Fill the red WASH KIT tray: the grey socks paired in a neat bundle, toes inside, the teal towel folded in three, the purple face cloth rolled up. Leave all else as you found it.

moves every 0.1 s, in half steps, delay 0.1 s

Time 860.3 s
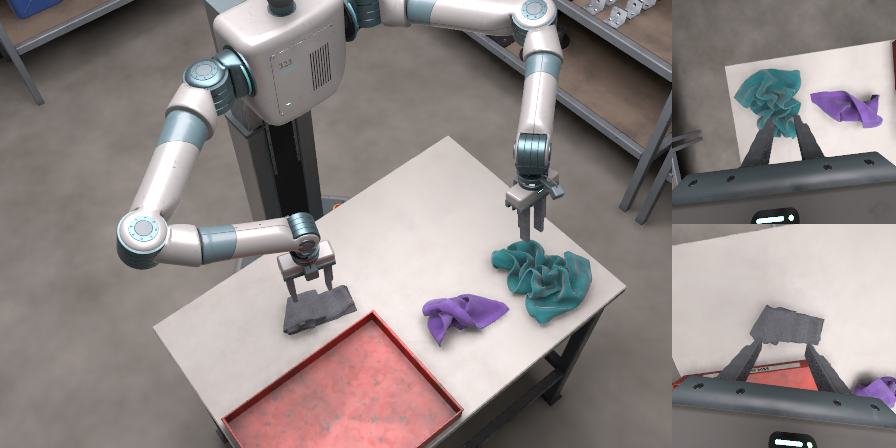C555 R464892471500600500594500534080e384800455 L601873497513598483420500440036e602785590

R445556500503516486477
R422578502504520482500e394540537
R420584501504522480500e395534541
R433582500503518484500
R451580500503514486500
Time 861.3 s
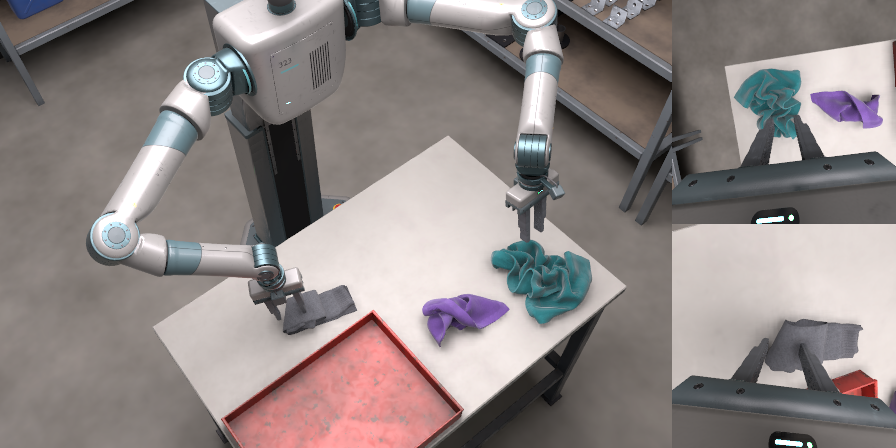C555 R448920471514599503597486520057e364812463 L601874497513598483420500439036e602785590

R500526502
R500514502
R498512502500502502460
R498510502500500502460
R491514502499500504490
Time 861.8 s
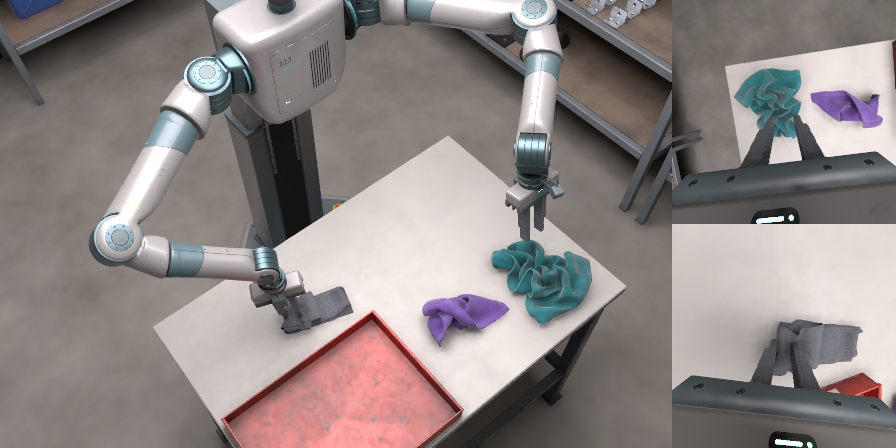C555 R449921471516599503597484520017e364813463 L601873497513598483420500439036e602785590

R491516502499500504491
R491514502499500504491
R489516502501500506494
R491510502500500508493
R497484503498500518494
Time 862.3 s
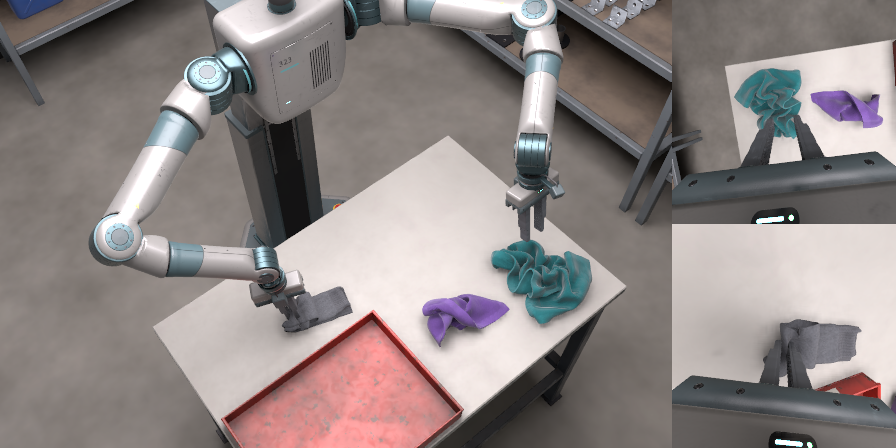C555 R449921471515599503597485520011e365813463 L601874497513598483420500439036e602785590

R505452507494498529495e572478468
R518428512492494539495
R533412517489492543500
R550416525489488541500
R567426531490484539500
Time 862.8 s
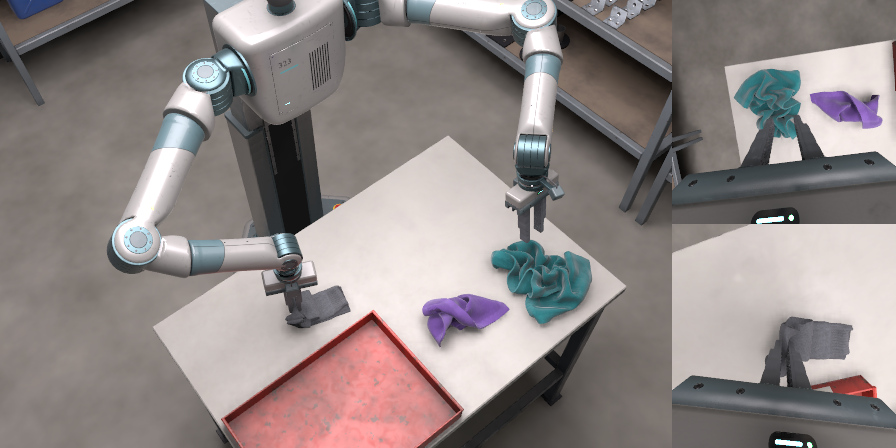C555 R453910473493600498597507523010e382808456 L601873497513598483420500439036e602785590

R578444535491482535500
R586462537491480535500
R592482540489478532500
R594502540487478532500
R586520539487478530500e691522526
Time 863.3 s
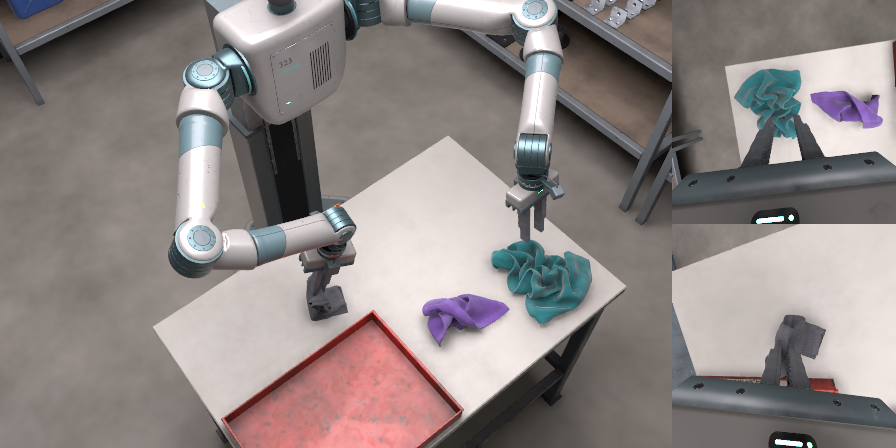C555 R469903480471595489589531534010e418807453 L601874497513598483420500439036e602785590

R576534535488482528500
R560548527488484526500
R546554522489488522510
R530540514490492516507
R518520510494496509517
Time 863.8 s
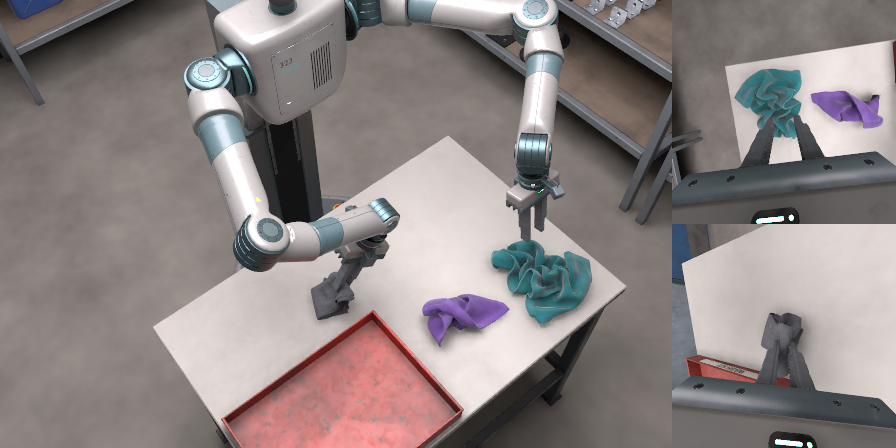C555 R482912485456587478578549540020e446814460 L601874497513598483420500439036e602785590

R513500507
R512486509
R518462512500500498500
R522440513501500496520
R514430509505500487500
